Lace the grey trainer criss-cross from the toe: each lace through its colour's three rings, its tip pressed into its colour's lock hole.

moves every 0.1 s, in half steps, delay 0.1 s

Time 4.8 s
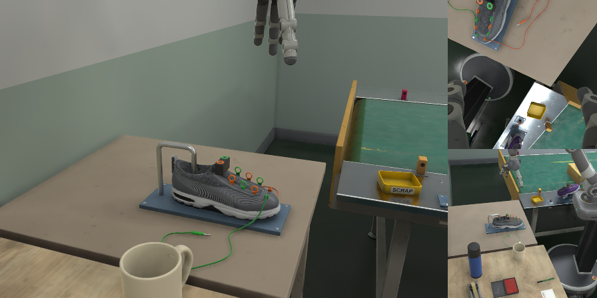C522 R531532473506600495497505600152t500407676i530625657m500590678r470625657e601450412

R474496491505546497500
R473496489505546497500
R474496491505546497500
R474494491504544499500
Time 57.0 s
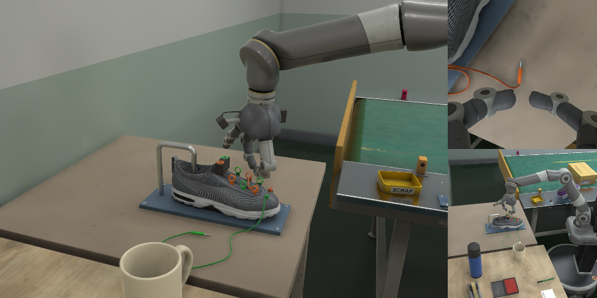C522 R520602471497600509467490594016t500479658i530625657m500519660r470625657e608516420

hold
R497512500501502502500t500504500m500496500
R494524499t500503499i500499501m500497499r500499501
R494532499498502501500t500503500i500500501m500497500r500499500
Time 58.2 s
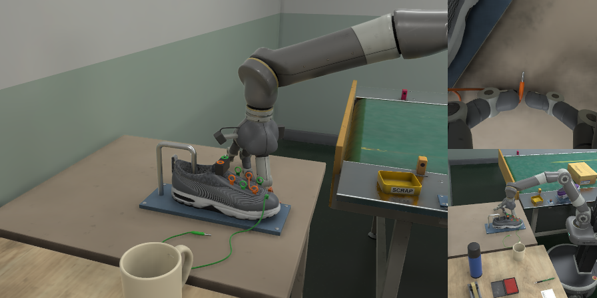C522 R519611470496599509470490595007t500484657i530616664m500514660r470624657e607518421

hold
Rt500503501m500496500
Rt500504501m500495500
Rt500504501i500503497m500495500
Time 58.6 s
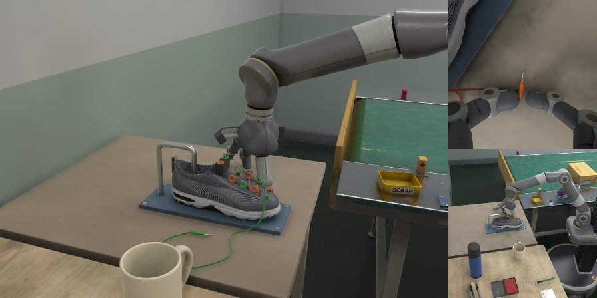C522 R519612470496599509470490595003t500486657i530622659m500512660r470624657e607518421

Rt500504501m500495500
Rt500503501m500495500
Rt500502499i500502498m500494497r500500501
Rt500509494i500499500m500483489r500497503
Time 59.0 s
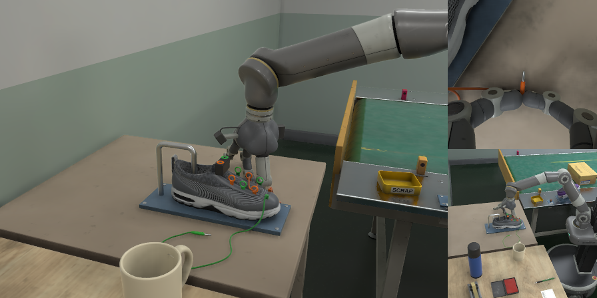C522 R519611470496599509470490595000t500488658i530621660m500509661r470625657e607518421

Rt500516489i500496503m500474480r500493506
Rt500518488i500494505m500472479r500493506
Ri500495504r500492506
R500502500i500496503r500492506
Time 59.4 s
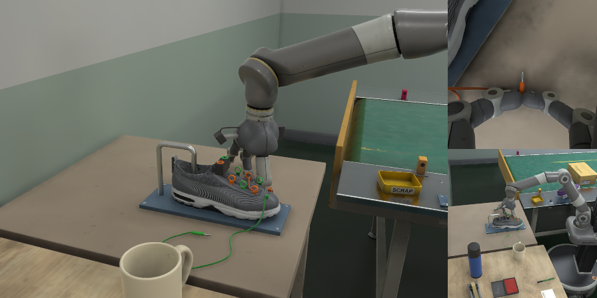C522 R519611470496599509470490595000t500488658i530613667m500509660r470618663e607518421

R500490497501498502500i500496502r500492506
R501472492505494504500i500496502m500471478r500492505
R505450482509488506500i500498501r500492505
R506436474512482506500i500494504r500492505
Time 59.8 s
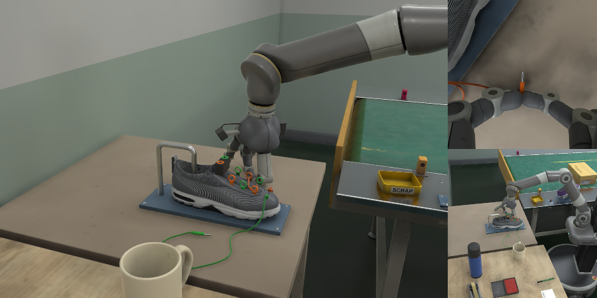C522 R519606468493599513466486593000t500488658i530608670m500509661r470607670e610514417

R508428465517476507500t500518487i500492504r500492505
R510426459521472510500i500494503r500492504
R511436453524470510500
R510452454526470509500i500496502
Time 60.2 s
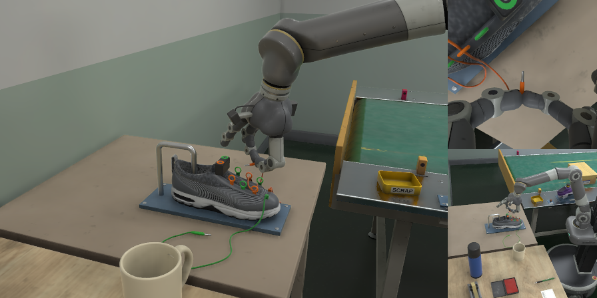C522 R521590460482595525449469580000t500488658i530601673m500509661r470598675e622505404

R509468457527468508500i500495502r500496501
R507478458531468505500
R504486463532470504500i500496501
R495490469532470504500
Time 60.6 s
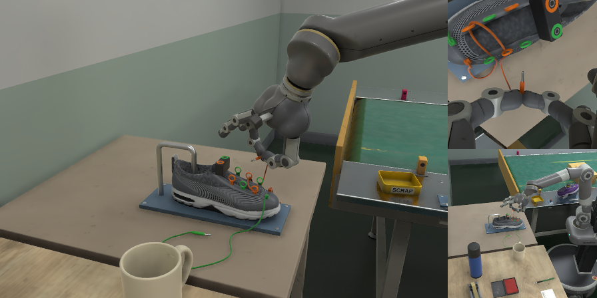C522 R522585451470586540435450557000t500488658i530596676m500509661r470594676e633501391

R490490478532472504500
R485490481534472503500
R480492485537474501500
R478494486536476499500
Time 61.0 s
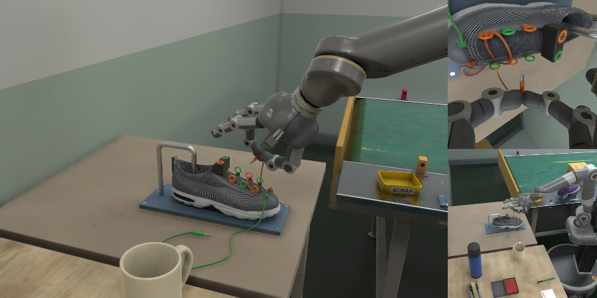C522 R518582447458573554427438527000t500488658i530594676m500509661r470594676e638500385

R475498486530480498500
R475502486526484499500
R476508483520488501500
R479510483513492501500
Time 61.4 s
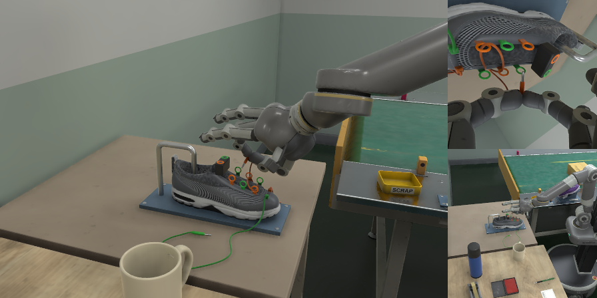C522 R513582444451562561424435504000t500488658i530594676m500509661r470594676e636500386

R484510487
R489510491
R494506495
R498500497
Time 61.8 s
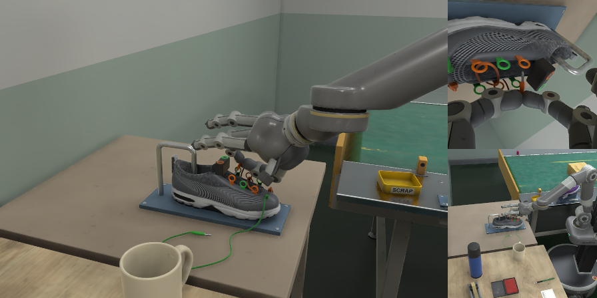C522 R510584442450560562424435502000t500488658i530594676m500509661r470594676e634500387

hold
R500500500
hold
R498502497502500499500
R495504493
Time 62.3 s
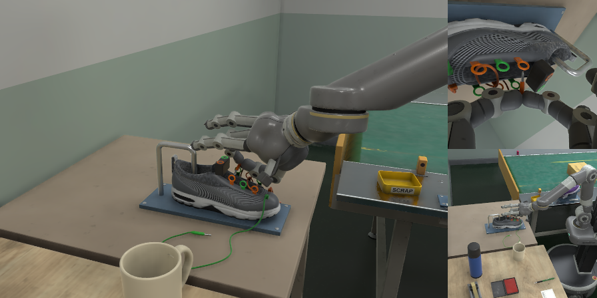C522 R510584441450560562424435502000t500488658i530594676m500509661r470594676e633500387

R493508490502498499500
R493508490500496500500
R495508489500496500500
R494506487500496500500
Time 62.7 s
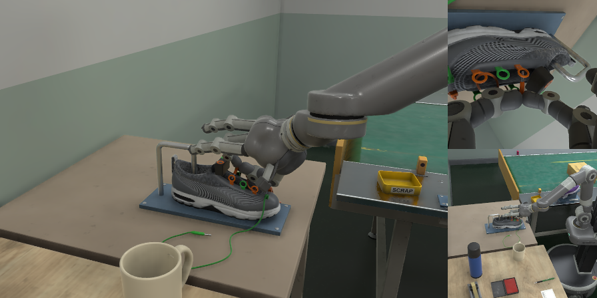C522 R508586439449560562424435500000t500488658i530594676m500509661r470594676e632501388

R494506487503494498500
R495506489508490497500
R494504492509488496500
R495502493509488496500
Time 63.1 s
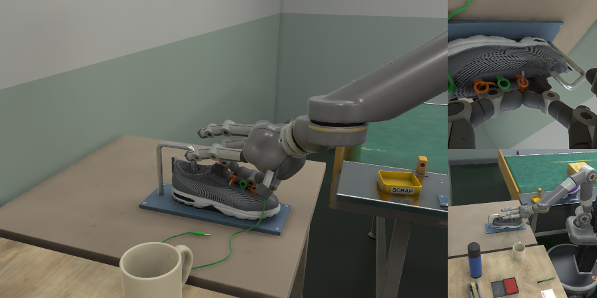C522 R507587437446559561423437493000t500488658i530594676m500509661r470594676e631501388

R498502497508492497500
hold
R500500500
hold
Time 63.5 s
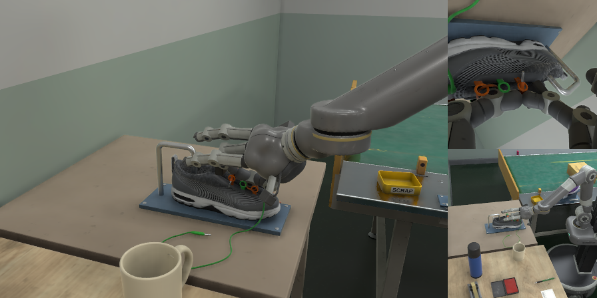C522 R507588436445557561422439486000t500488658i530594676m500509661r470594676e631501388

Rm500471478r500501500
Rt500513491i500508497m500478485r500508497
Rt500503496i500519490m500493494r500519490
Rt500496500i500523486m500505499r500523486
Rt500495500i500519487m500507500r500519487
R500500500t500495500i500514489m500508500r500514489
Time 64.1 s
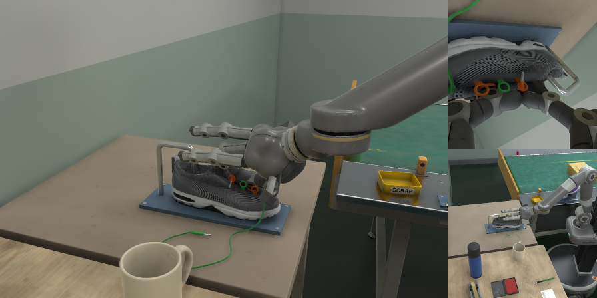C522 R507588436445557561422439486002t500486657i530616664m500511659r470616664e631501388

Ri500509493m500504500
Rt500499500m500501500r500505496
hold
R502496499
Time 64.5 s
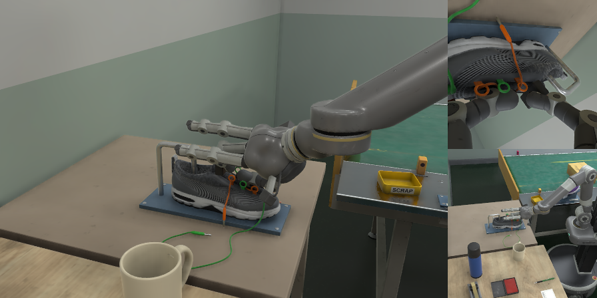C522 R507588436445557561422439486009t500483657i530625657m500515660r470625657e631501388

R503492498502500499500
R503488493502504496500
R500488490503508493500
R498492487504514488500
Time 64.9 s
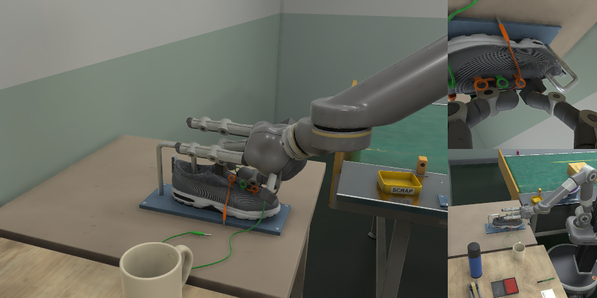C522 R507585435448557563420441488008t500483658i530625657m500515660r470625657e631501387

R497494485503518483500
R493498483505522479500e443516527
R492500481508524477500
R491506484510526479500
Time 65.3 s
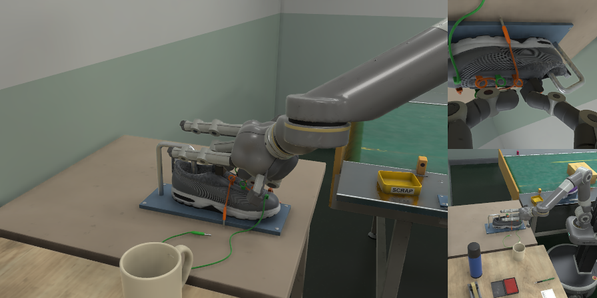C522 R506585431467561572411454499008t500483658i530625657m500515660r470625657e620504392

R492512481512526479500
R493518483512524479500
R491522484510520483500
R495522489510516486500
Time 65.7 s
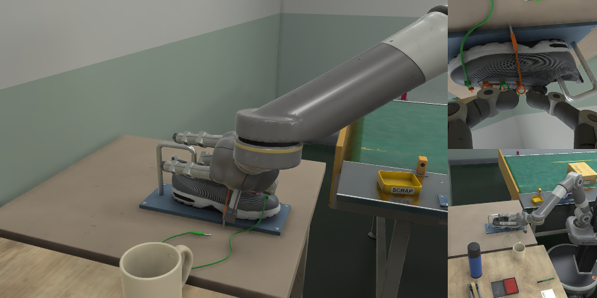C522 R505588428489559580406467512008t500483658i530625657m500515660r470625657e602511393

R497518492508512490500
R497510495
R499504498502502499500
hold
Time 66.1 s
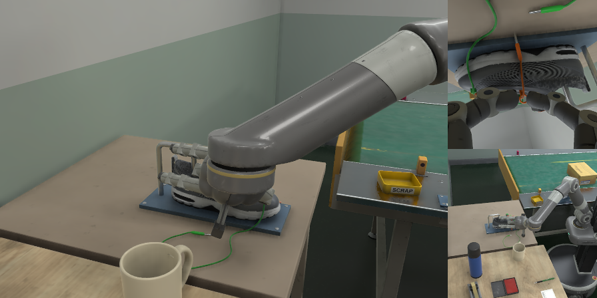C522 R505590426497556583406471516008t500483658i530625657m500515660r470625657e597515391

R500500500
R501500502t500499500
R500502507
R498506514
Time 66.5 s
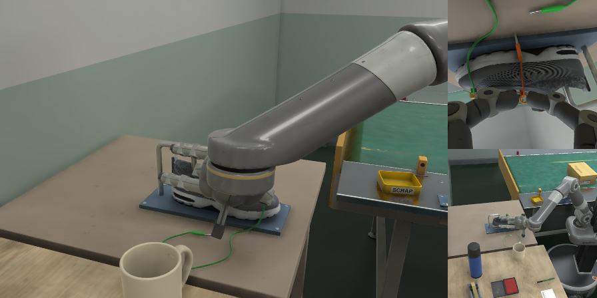C522 R505591427497556583406471516009t500483658i530625657m500515660r470625657e596515391

R497510519
R498510518
R498508514
R500506510
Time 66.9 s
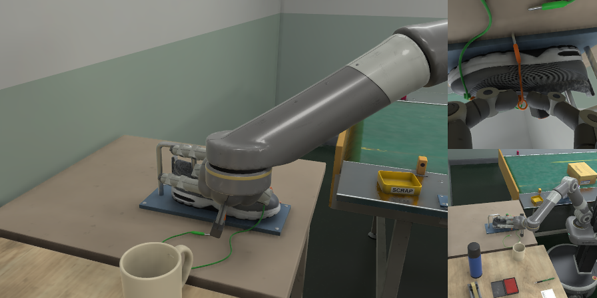C522 R504593430497556583406471516009t500483658i530625657m500515660r470625657e595516393

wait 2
R500500503
hold
Rt500503501m500496500
Rt500504501m500495500
Rt500504501m500495500
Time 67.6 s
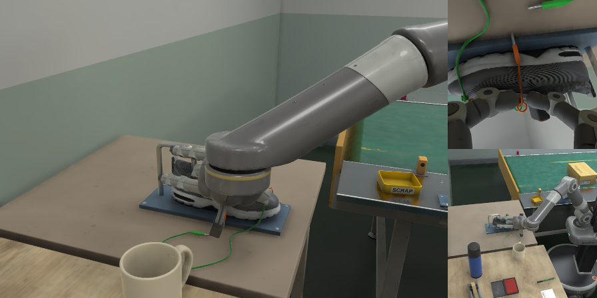C522 R504593431497556583406471516006t500484657i530625657m500513660r470625657e595516393

Rt500504500m500495500
Rt500504500m500495500
Rt500504500m500495500
R501500502t500504500m500495500
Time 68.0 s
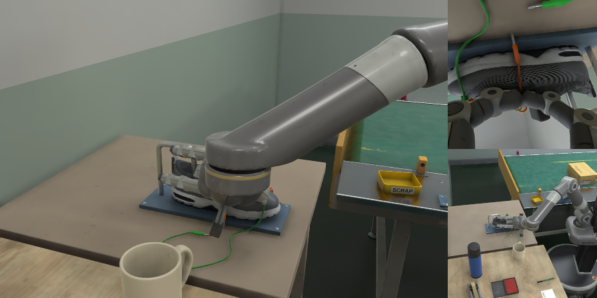C522 R504593431497556583406471516000t500488658i530625657m500508661r470625657e595516393

Rt500504500m500495499
Rt500501499m500497498
Rt500503498i500498502m500493496r500497503
Rt500505496i500494506m500489493r500493506
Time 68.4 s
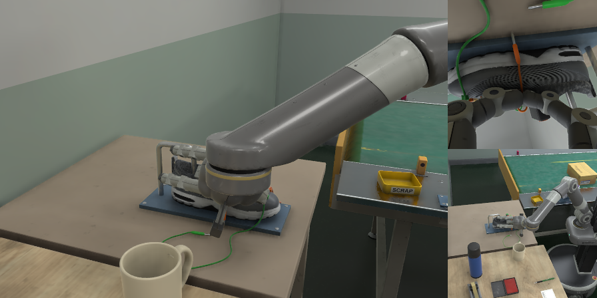C522 R504593431497556583406471516000t500489658i530625657m500508661r470625657e595516393

Rt500506496i500492507m500488493r500493506
Ri500492507r500492506
Ri500492506r500492506
Ri500492506r500492506
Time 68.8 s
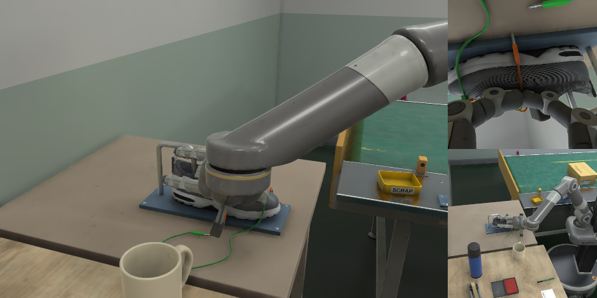C522 R504593431497556583406471516000t500489658i530616665m500508661r470615665e595516393

Ri500492505r500492505
R498498497i500492505r500492505
R493494490r500492505
R484494484493498500500i500493504r500492505
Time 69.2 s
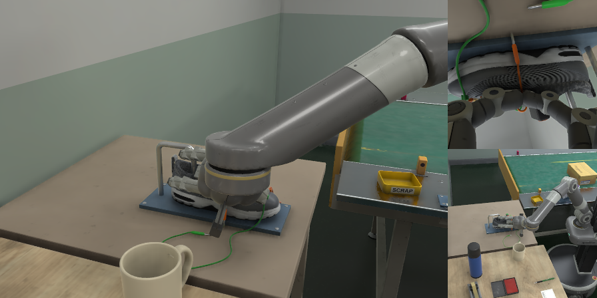C522 R504593430497556583406471516000t500489658i530606671m500507661r470606671e595516393

R476494483484498499500i500494503r500493504
R465494485476496497500i500495503r500496502
R454496486469494497500i500496502
R444496490462492498500i500496502r500498500
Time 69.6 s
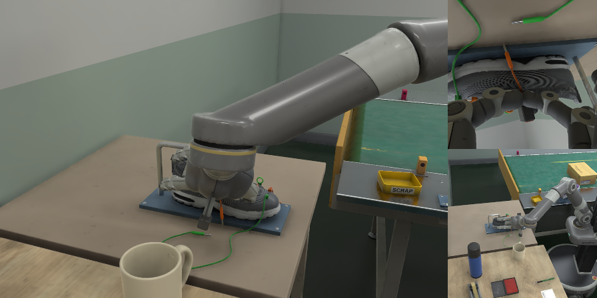C522 R496592426496569572405475518000t500489658i530600674m500507661r470599675e593518395

R441496495457492498500i500498501r500498501
R442496501456492499500i500498501r500497501e473532546
R445496505457492501500i500498501r500497501e471538549
R450500508457490501500
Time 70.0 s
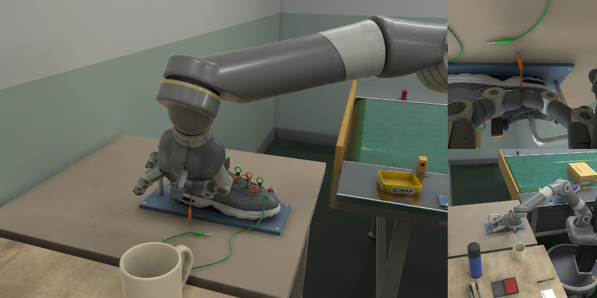C522 R483591425494588546403483519000t500489658i530598676m500507661r470596676e586525404

R456504504460490501500
R471510496464492501500
R487518485470494502500i500499500
R505526472477496502500
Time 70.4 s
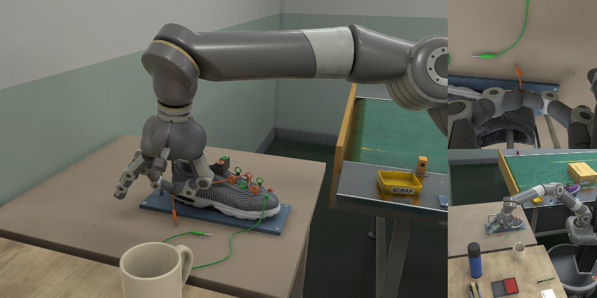C522 R477594424492598520402488517000t500489658i530596676m500507661r470595676e581532411

R520530462482496503500i500499500
R527530454487496502500i500499500
R530530452488498501500
R531530449490498500500
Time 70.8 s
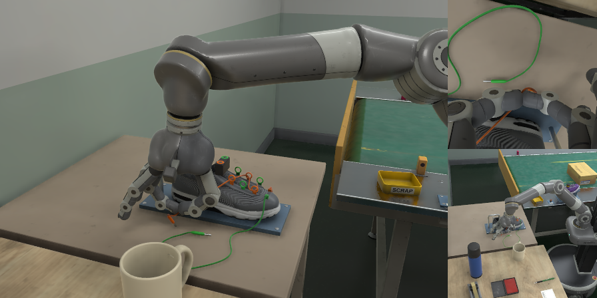C522 R482601414490599509402489516000t500489658i530595676m500507661r470595676e587529415

R532530451490498500500
R530526452493498500500
R528522456493498500500e520488508
R522516465e516492509
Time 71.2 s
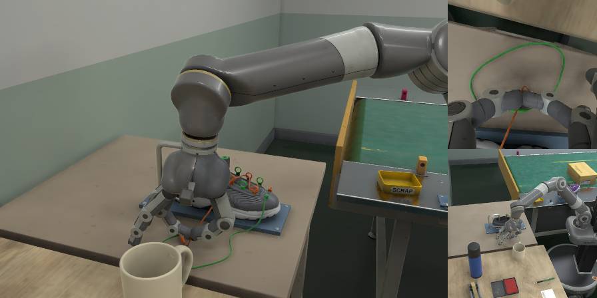C522 R488607403490599504402490515000t500489658i530594676m500507661r470595676e592525416

R517512476496500501500
R508508487
hold
hold
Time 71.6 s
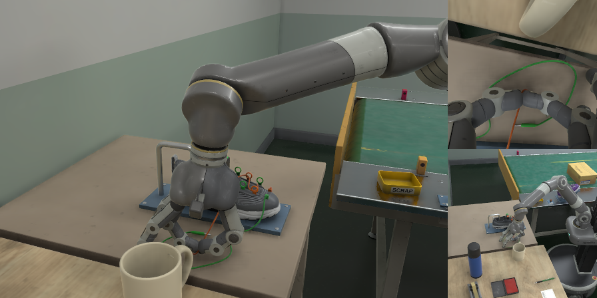C522 R490609400490599502402489515000t500489658i530594676m500507661r470595676e594524417

R500500500
hold
hold
R500498500
Rt500502497i500508496m500494495r500508496
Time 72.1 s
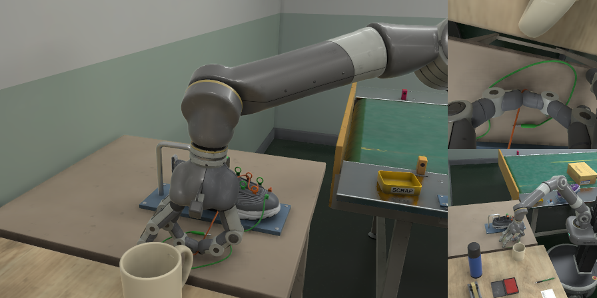C522 R490609400490599502402490515000t500489658i530594676m500507661r470595676e594524417

R500498500t500495499i500520489m500504498r500517491
R500496503t500491500i500522487m500510499r500526484
R497492507500496500500t500490501i500520486m500512500r500519487
R495488513500490500500t500493501i500514489m500509501r500515489
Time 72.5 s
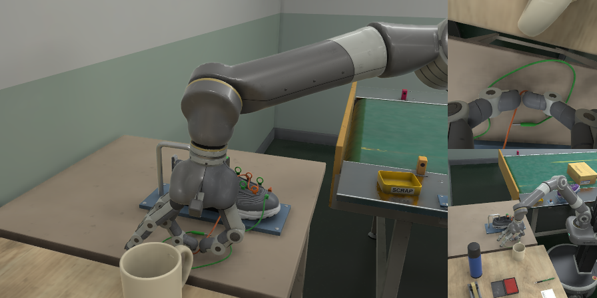C522 R490607401490599502402489514009t500483658i530616664m500515660r470617663e594524417

R490482524499482498500m500504500
R484478533499474498500
R481480540499470498500
R480480541502470499500
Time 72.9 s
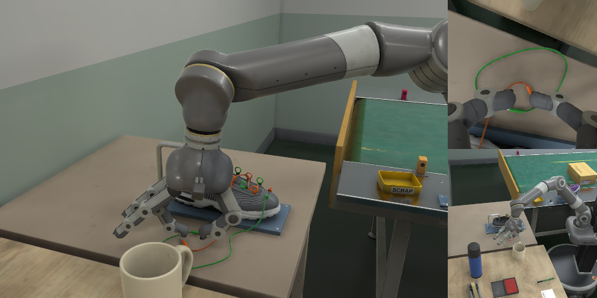C522 R487603407490600499401490496016t500479658i530624657m500519660r470625657e592527419

R482484537502474499500
R487488526500480500500
R495494513500488500500
hold
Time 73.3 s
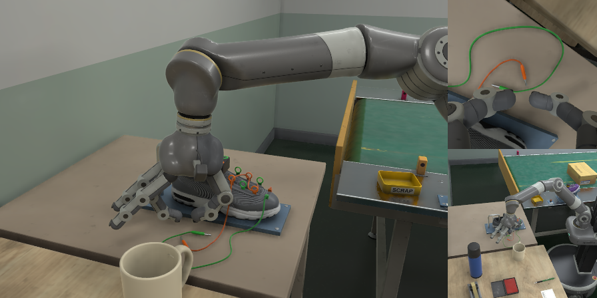C522 R484601413491600498402491480016t500479658i530624657m500519660r470625657e589530420

R500498500
hold
hold
hold
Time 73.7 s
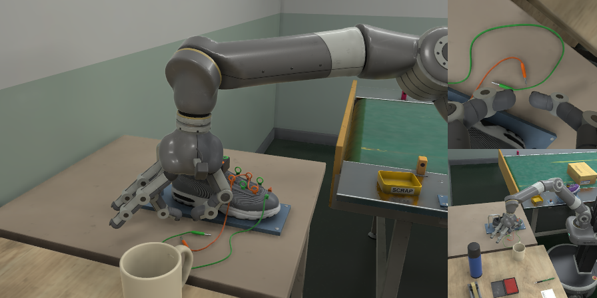C522 R484601413491600498402491480016t500479658i530624657m500519660r470625657e589530420

hold
hold
hold
hold
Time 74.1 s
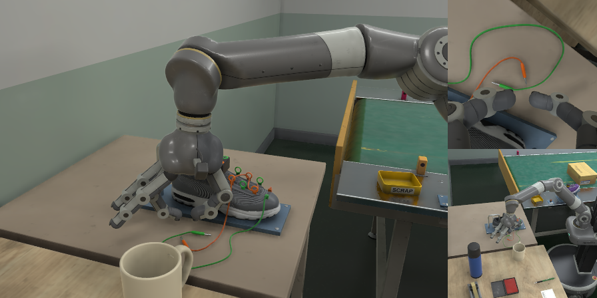C522 R484600413491600498402491480016t500479658i530624657m500519660r470625657e589530420

hold
R500512490500490500500t500503500m500499500
R501526477498478501500t500503499
R502536472498470501500t500504498i500497503m500495498r500497503
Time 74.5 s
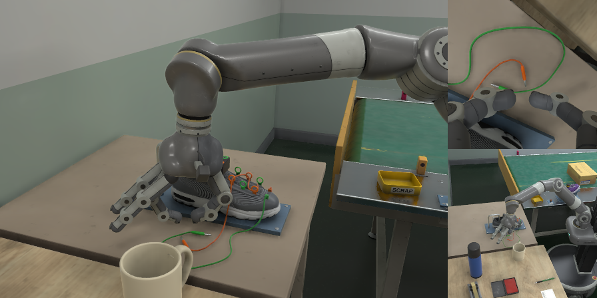C522 R484603411491600497404491472014t500481658i530624657m500518660r470625657e589530421

R503536473501470502500t500501500i500501500m500499500r500500499
R503532481501478502500t500502499i500498502m500496498r500498502
R502524489500488500500t500501501i500501499m500499501r500501499
R500518497t500501500m500498500r500502498
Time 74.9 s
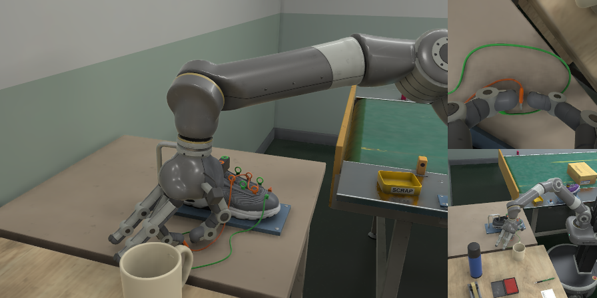C522 R485610406491600496410490457009t500483657i530622660m500515659r470622660e589531422

R502512499m500500502r500503497
R502506499t500501499i500502498m500497499r500502498
R500502500t500503499i500499501m500494497r500499501e501506509
Rt500500501i500504496m500501500r500505496e501506509
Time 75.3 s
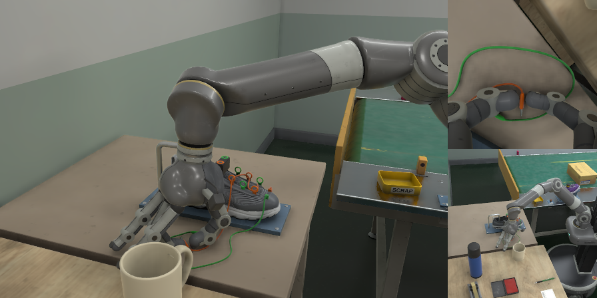C522 R485612406491600496410490457005t500484656i530621660m500512659r470621660e588532423

Rt500499502m500502501
Rt500502502i500504496m500498502r500504496
Rt500503501r500502498
Rt500504501
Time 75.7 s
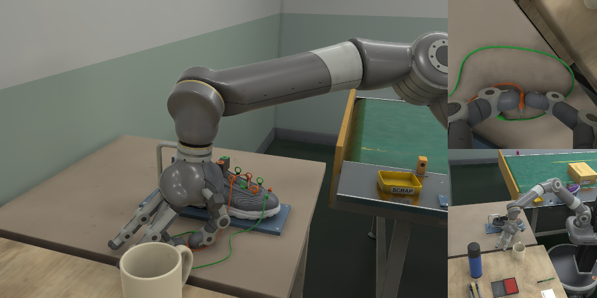C522 R485611406491600496410490457002t500486657i530621660m500511660r470622659e588532423

Rt500504500m500495500
Rt500504501
Rt500504497i500502498m500490494r500501499
Rt500511492i500499501m500480486r500497502
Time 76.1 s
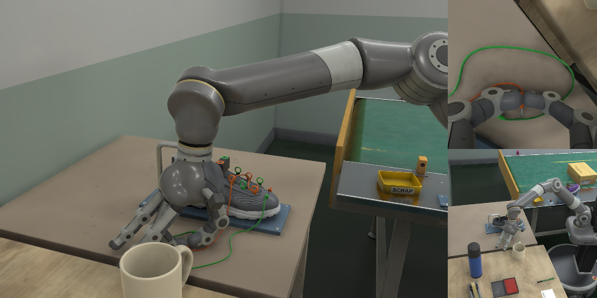C522 R485611406491600496410490457000t500488658i530620661m500509661r470622659e588532423

Rt500516487i500495504m500473478r500493505
Rt500516488i500493505m500473479r500492506
Rt500517488i500492506m500472479r500495504
Ri500492505r500498502
